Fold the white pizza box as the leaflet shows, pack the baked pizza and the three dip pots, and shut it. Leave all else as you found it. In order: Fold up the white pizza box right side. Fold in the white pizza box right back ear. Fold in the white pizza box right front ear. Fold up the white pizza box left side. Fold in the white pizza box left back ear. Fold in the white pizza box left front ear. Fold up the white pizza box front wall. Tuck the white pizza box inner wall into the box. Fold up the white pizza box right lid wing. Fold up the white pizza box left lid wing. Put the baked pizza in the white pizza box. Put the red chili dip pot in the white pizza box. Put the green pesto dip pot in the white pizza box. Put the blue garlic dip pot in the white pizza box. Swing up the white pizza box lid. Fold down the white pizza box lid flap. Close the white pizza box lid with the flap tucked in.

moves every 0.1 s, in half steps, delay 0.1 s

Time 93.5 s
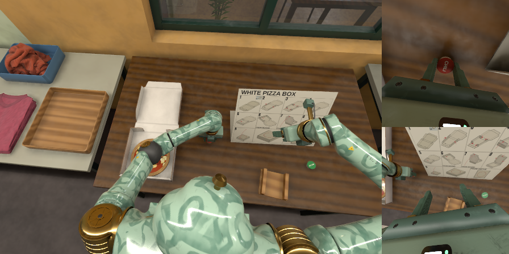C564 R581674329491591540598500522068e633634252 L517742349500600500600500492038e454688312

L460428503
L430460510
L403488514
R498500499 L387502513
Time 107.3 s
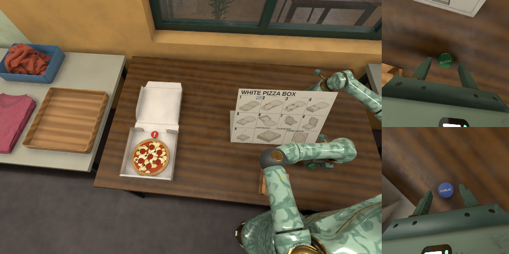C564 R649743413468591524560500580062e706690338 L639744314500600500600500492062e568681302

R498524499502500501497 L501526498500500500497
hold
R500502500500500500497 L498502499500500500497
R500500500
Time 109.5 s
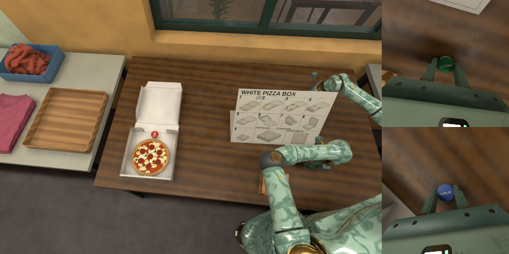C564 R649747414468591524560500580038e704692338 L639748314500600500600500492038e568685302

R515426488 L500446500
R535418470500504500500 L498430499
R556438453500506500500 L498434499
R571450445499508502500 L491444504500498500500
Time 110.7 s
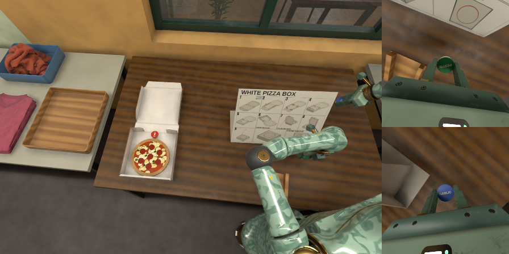C564 R675715385471591530571499571038e743678318 L622728320501600500600499503038e551670300

R489458405498514499500 L434498522502488501500
R484458407498514499500 L434498522502488501500
R479462411497514501500 L436498523500488500500
R467468422499514502500 L437498521500488500500
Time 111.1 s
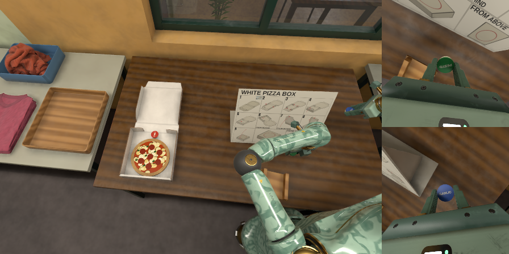C564 R674706365475591532578499563038e749674311 L608727325500600500599500513038e541670296

R452474434500516500500 L437498521500486500500
R434482448498518499500 L436498523499486502500
R418490462498520499500e429490578 L436498523499488502500
R405496475498520499500 L436498523502488501500
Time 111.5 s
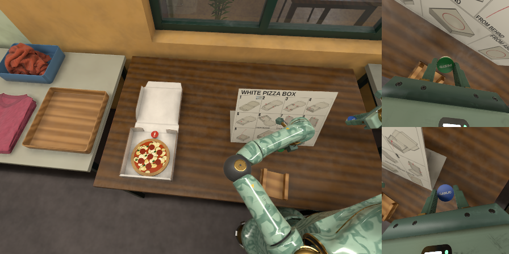C564 R665700351479591535585499553038e745673317 L595727329500600500598500522038e532670292

R398498482500522500500 L436498523502488501500
R396502484500522500500 L436498523500486500500
R403502485500520500500 L440500519500488500500
R437502491502512501500 L462500511500492500500
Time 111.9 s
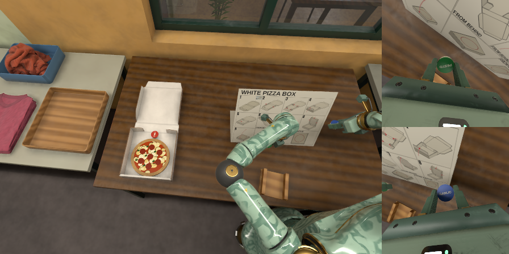C564 R645699347484591537592500539038e723670334 L581726334500600500595500531038e526670288

R477500495
hold
hold
hold
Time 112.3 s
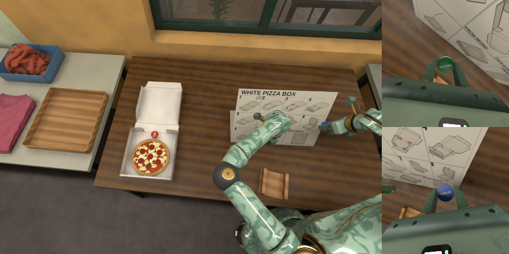C564 R637699345486591539594500534038e713668338 L576726336500600500594500534038e524670286

hold
B500501500
R501502498 B501505498
B502511497
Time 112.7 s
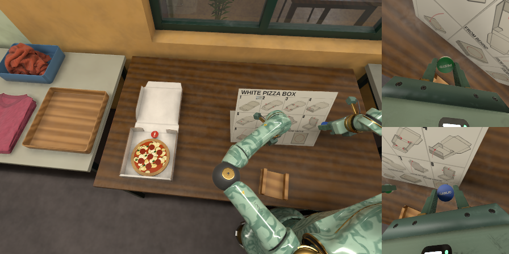C564 R637699345486591539594500534038e713669338 L576726336500600500594500534038e523670286

B503517495
B503523493
B504528491
B505534490
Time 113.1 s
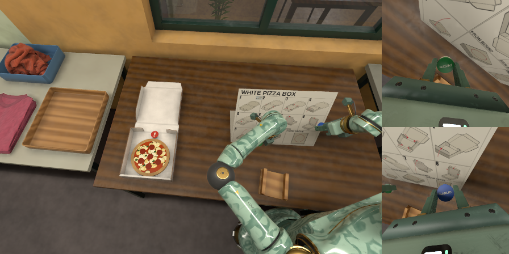C564 R632699344486591539594500533038e708669336 L571726336500600500594500533038e518670286

B506539488
B507544487
B508549486
B509553484
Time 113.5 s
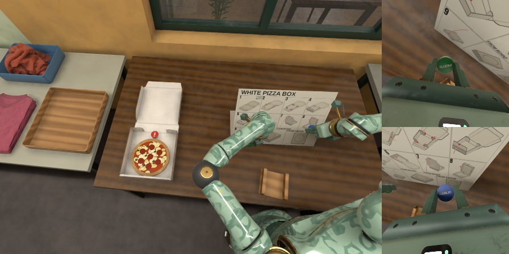C564 R620699341488591539595500530038e697669330 L560726335500600500595500530038e504670287

B509557482
B510561482
B510565481
B511567480
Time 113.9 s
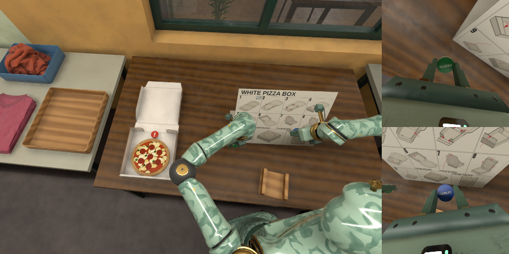C564 R603699338490591540597500525038e678669323 L542726334500600500597500525038e484670290

B512570479
B512572478
B512574478
B512575478
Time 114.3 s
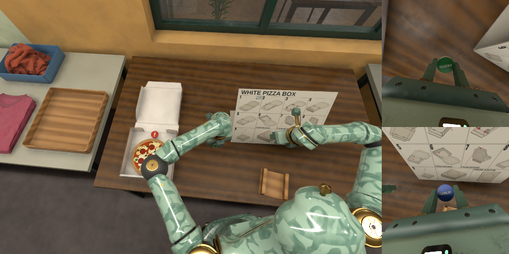C564 R581699335492591540598500519038e655669316 L520726335500600500598500519038e460670294

B513576477
B513575477
B513576477
B512575478
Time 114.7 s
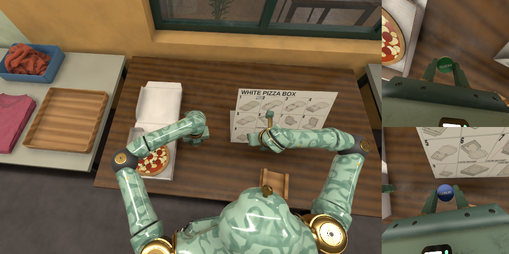C564 R557699333495591541599500513038e630669309 L496726337500600500599500513038e433670300

B512574478
B512572478
B512571478
B511569479
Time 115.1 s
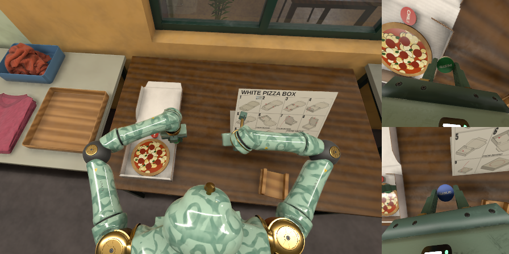C564 R533699333497591541600500506038e605669304 L473726341500600500600500506038e408670308

B511565481
B510562482
B509559483
B509555483
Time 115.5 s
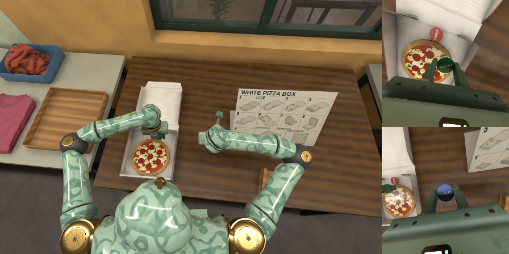C564 R512699334500591541600500501038e582669301 L452726346500600500600500500038e386670317

B508550485
B507545486
B506540488
B506536489
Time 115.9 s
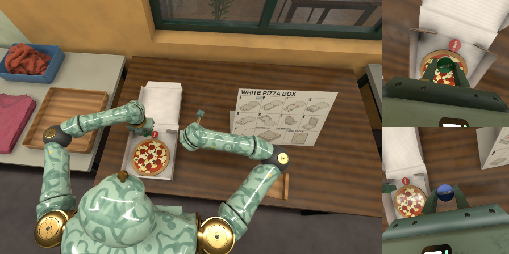C564 R496699336502591541600500496038e564669300 L437726350500600500600500496038e369670324

B505530491
B504524493
B503519495
B502513496
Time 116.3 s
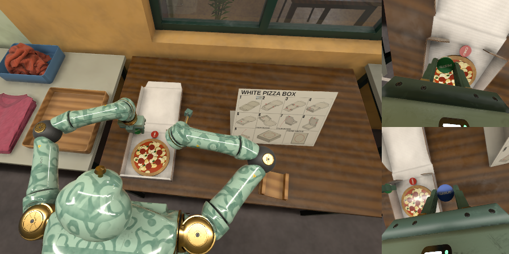C564 R486699337503591541600500493038e553669299 L427726353500600500600500493038e359670329

B501507498
hold
hold
hold
